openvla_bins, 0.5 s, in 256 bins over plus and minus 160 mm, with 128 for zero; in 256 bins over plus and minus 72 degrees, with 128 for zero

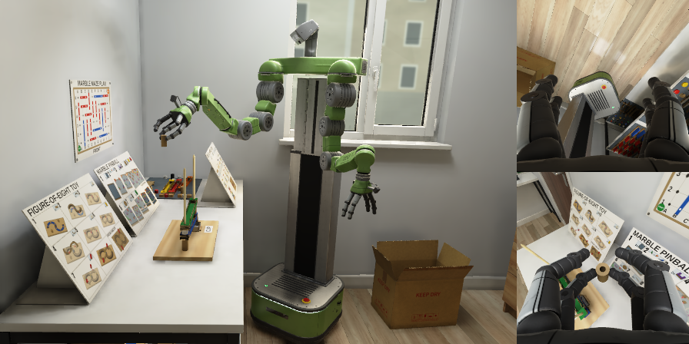R -372 -152 1483, -52 68 -52, -80 -16 58, 36, tips 18 -26 147, 18 26 146, -18 16 149, -18 -17 149. L 439 177 1649, -4 98 22, -85 8 -52, 126, tips 18 74 147, 18 -74 147, -18 -74 147, -18 74 147. Base. Camera 1350, 4 -97 -22

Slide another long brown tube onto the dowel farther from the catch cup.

127 129 127 128 128 128 73 128 128 128 128 128 128 128 128 128 128 128 128 127 129 127 128 128 128 255 128 128 128 128 128 128 128 128 128 128 128 128 147 116 152
